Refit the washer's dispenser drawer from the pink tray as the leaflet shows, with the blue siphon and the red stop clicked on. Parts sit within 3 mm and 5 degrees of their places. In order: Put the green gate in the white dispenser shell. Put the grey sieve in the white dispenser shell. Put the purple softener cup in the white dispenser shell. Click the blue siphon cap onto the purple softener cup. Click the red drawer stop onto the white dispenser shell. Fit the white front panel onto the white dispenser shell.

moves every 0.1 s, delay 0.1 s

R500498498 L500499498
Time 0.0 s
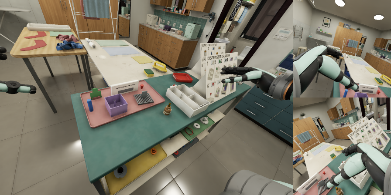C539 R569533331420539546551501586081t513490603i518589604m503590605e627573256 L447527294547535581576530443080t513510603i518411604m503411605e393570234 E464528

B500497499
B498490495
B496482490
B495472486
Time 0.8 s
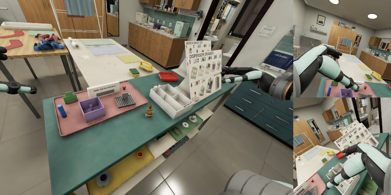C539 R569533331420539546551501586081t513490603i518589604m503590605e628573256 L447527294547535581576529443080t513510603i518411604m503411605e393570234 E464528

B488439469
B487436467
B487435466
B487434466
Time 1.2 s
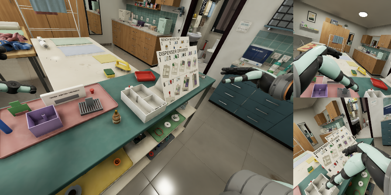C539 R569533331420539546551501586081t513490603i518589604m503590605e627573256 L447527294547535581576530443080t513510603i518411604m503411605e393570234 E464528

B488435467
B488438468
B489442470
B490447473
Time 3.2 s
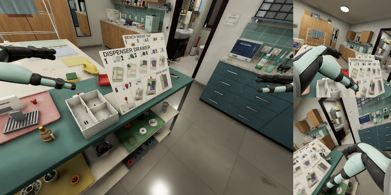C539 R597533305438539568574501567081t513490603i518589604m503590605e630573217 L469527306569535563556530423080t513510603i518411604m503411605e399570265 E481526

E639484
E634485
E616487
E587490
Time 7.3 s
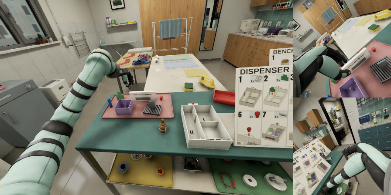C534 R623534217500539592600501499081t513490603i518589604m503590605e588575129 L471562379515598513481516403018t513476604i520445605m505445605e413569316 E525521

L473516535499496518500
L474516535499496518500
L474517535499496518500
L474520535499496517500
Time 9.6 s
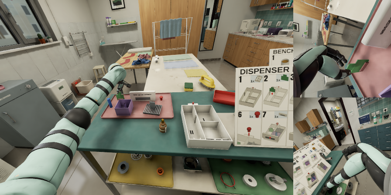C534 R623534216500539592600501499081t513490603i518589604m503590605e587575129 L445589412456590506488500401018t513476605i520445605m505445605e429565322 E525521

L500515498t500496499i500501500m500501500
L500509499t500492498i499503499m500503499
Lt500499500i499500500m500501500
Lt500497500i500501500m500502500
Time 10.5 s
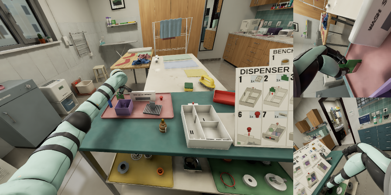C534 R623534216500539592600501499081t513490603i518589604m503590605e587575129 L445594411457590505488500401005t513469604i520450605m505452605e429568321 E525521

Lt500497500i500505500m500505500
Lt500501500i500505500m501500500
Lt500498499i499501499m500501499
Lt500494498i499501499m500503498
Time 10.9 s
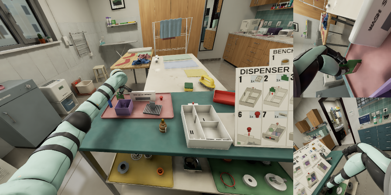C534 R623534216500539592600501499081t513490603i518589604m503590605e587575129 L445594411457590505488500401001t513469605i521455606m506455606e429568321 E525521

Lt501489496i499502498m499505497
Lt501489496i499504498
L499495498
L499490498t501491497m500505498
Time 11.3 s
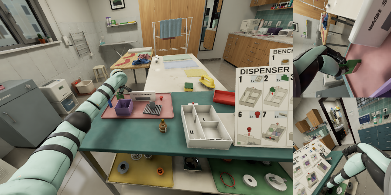C534 R623534216500539592600501499081t513490603i518589604m503590605e587575129 L445594411457590505488500401000t513467604i520455605m505456605e428568321 E525521

L500484499
L500482499
L499487499
hold
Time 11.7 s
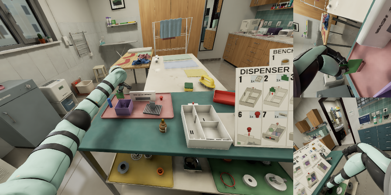C534 R623534216500539592600501499081t513490603i518589604m503590605e587575129 L445588411457590506488500401000t513467604i520455605m506456605e429565322 E525521

hold
hold
hold
L502489497
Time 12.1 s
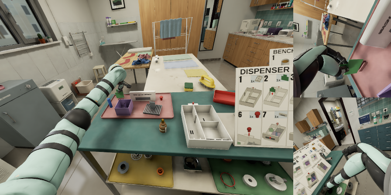C534 R623534216500539592600501499081t513490603i518589604m503590605e588575129 L445588411457590505488500401000t513467604i520455605m506456605e429565322 E525521

L505479495
L514472489
L525469482500500499500
L534473477500501499500
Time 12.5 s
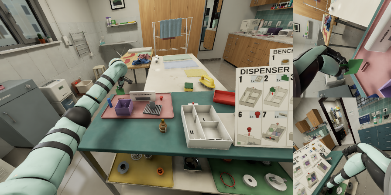C534 R623534216500539592600501499081t513490603i518589604m503590605e588575129 L452577407457590506487500401000t513467604i520455605m506456605e431563322 E525521

L539478474500501499500
L541484473500500499500e516501502
L543488472501500499500
L543490471500501499500
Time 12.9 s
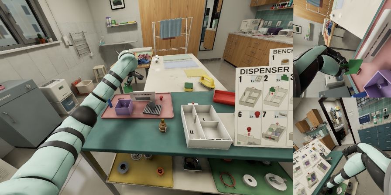C534 R623534216500539592600501499081t513490603i518589604m503590605e587575129 L470570395459591508486502401000t513467604i520455605m506456605e437564323 E525521

L543492471500501499500
L543495471500500499500
L543496471500500499500
L543497471500501499500
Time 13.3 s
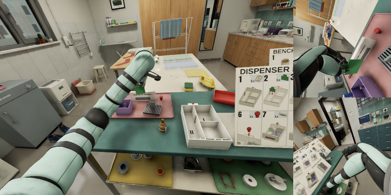C534 R623534216500539592600501499081t513490603i518589604m503590605e587575129 L489568383460591509485503401000t513467604i520455605m506456605e450567323 E525521

L543498471500501499500e533506494
L543499471500501498500t500491497i499503499m499506497e534505493
L542500471e536506490
L542501471501501499500e529498492
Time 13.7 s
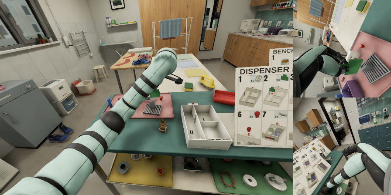C534 R623534216500539592600501499081t513490603i518589604m503590605e587575129 L508568370462592510484504401000t513467604i520455605m506456605e465570319 E525521

L543502471e513479500
L541504470500500499500e509470503
L539504471500500498500e514471500
L538505473e518473496
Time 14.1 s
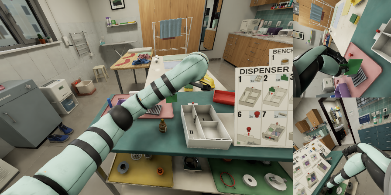C534 R623534216500539592600501499081t513490603i518589604m503590605e587575129 L528570357463592512483506402000t513467604i519454605m505456605e472559319 E525521

L536506474499501498500e520476493
L529507478500501498500e518481492
L522509484e514487493
L510509491e507496497
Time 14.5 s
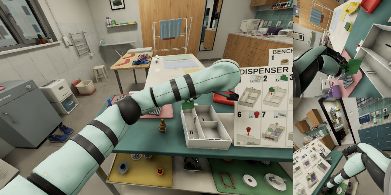C534 R623535217500539592600501499081t513490603i518589604m503590605e587575130 L542575348464592513482507402000t513467604i519454605m505456605e480551316 E525521

L502509497e501505499
L499505500e499505499
Le500502499
L498498498500500499500
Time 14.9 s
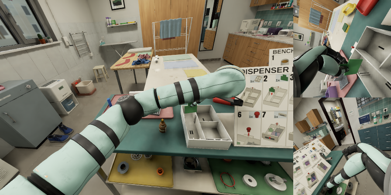C534 R623535217500539592600501499081t513490603i518589604m503590605e587575129 L543578348465593513482506402000t513467604i519454605m505456605e480552315 E525521

hold
hold
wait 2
L497498500
hold
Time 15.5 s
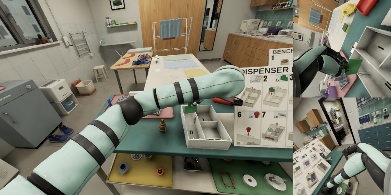C534 R623535217500539592600501499081t513490603i518589604m503590605e587575130 L542577348465593513482507402000t513467604i519454605m505456605e479552316 E525521

hold
L498498499
Lt499491497i500503499
hold
L498499499499501499500
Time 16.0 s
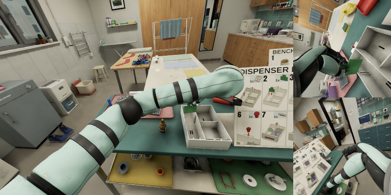C534 R623535217500539592600501499081t513490603i518589604m503590605e587575130 L542577348465593513482507402000t513467604i520454605m505456605e479552316 E525521

L498499498499504498500
L498499498499505498500
L497499499498505498500
L498501499498504498500
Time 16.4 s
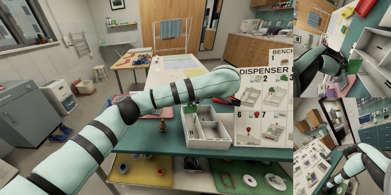C534 R623535217500539592600501499081t513490603i518589604m503590605e587575130 L542578347469594513476505403000t512467604i520454605m505456605e477553317 E525521

L499505499499502499500
L498506499
L497503499500500501500
L496500500
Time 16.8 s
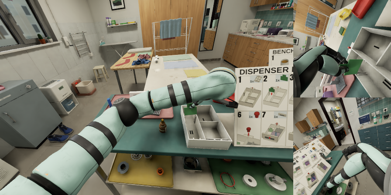C534 R623535217500539592600501499081t513490603i518589604m503590605e587575130 L542580347469594512474504404000t512467604i520454605m505456605e476555317 E525521

L496499500500500501500
L500500499501500505500
L505502498502500512500
L507502498502500512500
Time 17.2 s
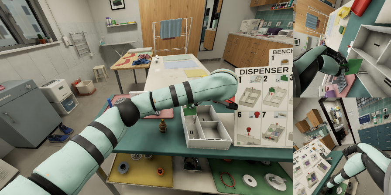C534 R623535217500539592600501499081t513490603i518589604m503590605e587575129 L542581347460591514474503404000t513467604i520454605m505456605e480554316 E525521

L504500498501500506500
hold
hold
hold
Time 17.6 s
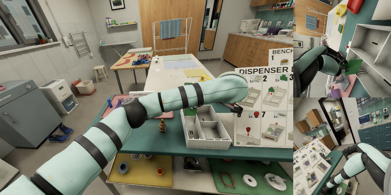C534 R623535217500539592600501499081t513490603i518589604m503590605e587575130 L543581347455588514474502404000t512467604i520454605m505456605e482554314 E525521

hold
hold
hold
L499498499501499501500
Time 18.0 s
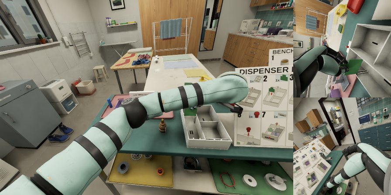C534 R623535217500539592600501499081t513490603i518589604m503590605e587575130 L543581347455588514474502404000t512467604i520454605m505456605e482554314 E525521

L500498498502499501500
L500499498
L499501499
L498502499
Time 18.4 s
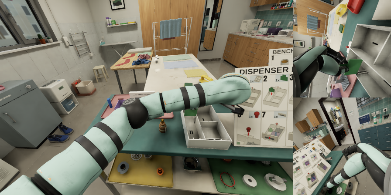C534 R623535217500539592600501499081t513490603i518589604m503590605e587575130 L544582347454587516474504403000t512467604i520454605m505456605e483554313 E525521

L498502499
hold
hold
hold
L498505499500499499500
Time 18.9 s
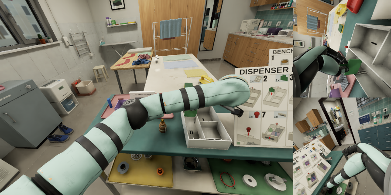C534 R623535217500539592600501499081t513490603i518589604m503590605e587575130 L544583347454587516474504403000t512467604i520454605m505456605e483554313 E525521

L497513500
L497518500499500499500
L498518499
L499515499
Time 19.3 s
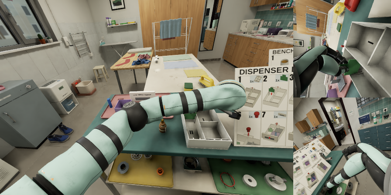C534 R623535217500539592600501499081t513490603i518589604m503590605e587575130 L543589347455588514475503403000t512467604i520454605m505456605e482559314 E525521

L499510499
L498504499
hold
hold
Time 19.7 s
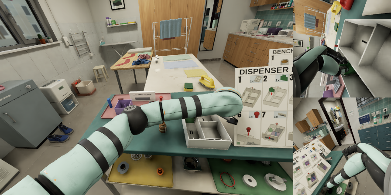C534 R623535217500539592600501499081t513490603i518589604m503590605e587575130 L544593347455588515475503403000t512467604i520454605m505456605e482561314 E525521

hold
Lt500496499i500501500m500503499
Lt501500500i500500501m500501500
Lt500501500i500499500m500499500
Lt500501500i500498500m500498500
Lt500502499i500497499m500497499
Lt500503500i500497500m500497500
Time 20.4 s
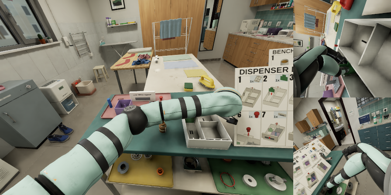C534 R623535217500539592600501499081t513490603i518589604m503590605e587575130 L543594347455588514475503403003t513469604i520452605m506454605e482561313 E525521

Lt500504500i500497500m500496500
Li500497500m500495500
hold
Lt500501500
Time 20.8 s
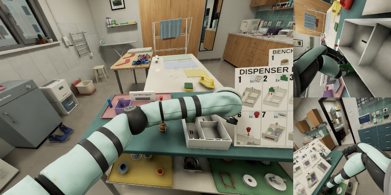C534 R623535217500539592600501499081t513490603i518589604m503590605e587575130 L543594347455588515475503403011t512472604i520449605m506449605e482561314 E525521

L498494499
L497485500
L490477505t500504500i500496500m500496500
L477474513500501500500
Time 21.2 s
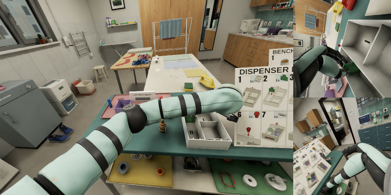C534 R623535217500539592600501499081t513490603i518589604m503590605e587575130 L542588348455588515475503403013t512473604i520447605m506447605e481558315 E525521

L465476521499502500500
L458482526
L456488527499501499500
L456492527499501500500
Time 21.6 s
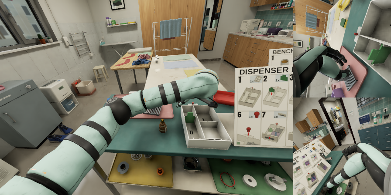C534 R623535217500539592600501499081t513490603i518589604m503590605e587575130 L525581359457589515472502404019t512476604i520444605m506444605e465556321 E525521

L457495527499501500500
L457498527498501500500
L458501526499501500500
L463505523499501500500
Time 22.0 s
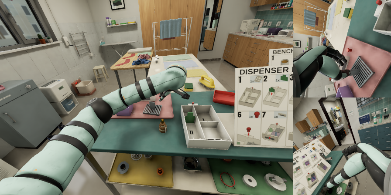C534 R623535217500539592600501499081t513490603i518589604m503590605e587575130 L507580372457589514470500404019t512476604i520444605m506444605e448557324 E525521

L473507516
L485509508500501500500
L493507503
hold
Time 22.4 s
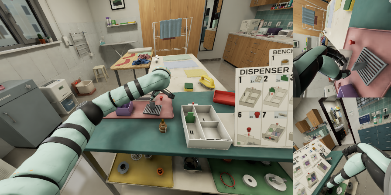C534 R623535217500539592600501499081t513490603i518589604m503590605e587575129 L500584377457589514469500405019t512476604i520444605m506444605e442559324 E525521

L499500499
L499499499
hold
L499502499
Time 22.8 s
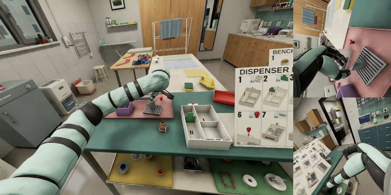C534 R623535217500539592600501499081t513490603i518589604m503590605e587575129 L499584377457589514469500405019t512476604i520444605m506444605e442560324 E525521

L500508499
L500512499
L500515499
L499514499
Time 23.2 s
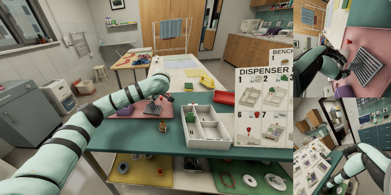C534 R623535217500539592600501499081t513490603i518589604m503590605e587575129 L500590377457589514469500405019t512476604i520444605m506444605e442562324 E525521

L499509499t501496500i499501500m500502500
L499504499t500499500i500501500
Lt500499500m500501500
Lt500495499i500503499m500502499
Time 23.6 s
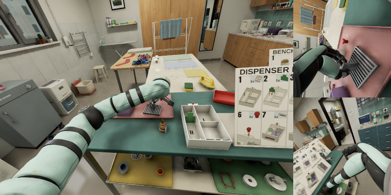C534 R623535217500539592600501499081t513490603i518589604m503590605e587575129 L500593377457589514469500405016t513475604i520445605m506446605e442564323 E525521

Lt500497500i500504500m500504500
hold
Lt500498501i500503501m500504501
Li500504500m500504500
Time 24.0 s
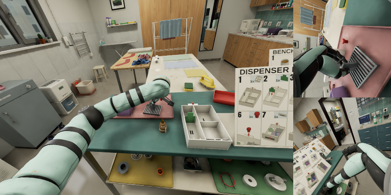C534 R623535217500539592600501499081t513490603i518589604m503590605e587575129 L500593377457589514469500405009t513471604i520449605m506450605e442564323 E525521

Lt500497500i500505500m500505500
Lt500496500i500505500m500505500
Lt500495500i500505500m500505500
L499499499t500499500i500501500m500501500
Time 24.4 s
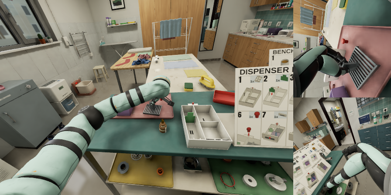C534 R623535217500539592600501499081t513490603i518589604m503590605e587575130 L500593377457589514469500405003t513470605i520454606m506454606e442564323 E525521

Lt501494498i499502499m499502499
Lt501490496i499504498m499504497
L499498499t501488496i499505498m499505497
L499494499t501489496
L498490499t501488496i498506498m500506498
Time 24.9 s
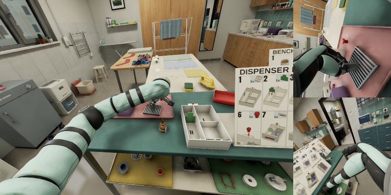C534 R623535217500539592600501499081t513490603i518589604m503590605e587575129 L500593376457589514469500405002t513468604i520454605m505454605e442564323 E525521

L498485499
L499482499t501489496m500506497
L500487500
hold
